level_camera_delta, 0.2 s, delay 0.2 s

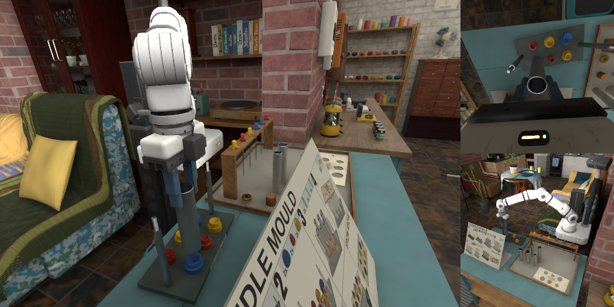R -93 223 350, 0 100 0, 41 -1 91, 38. Base. Camera 416, -2 39 92, 100 5 0

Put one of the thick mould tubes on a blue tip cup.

R499509498499500500463 B500500500
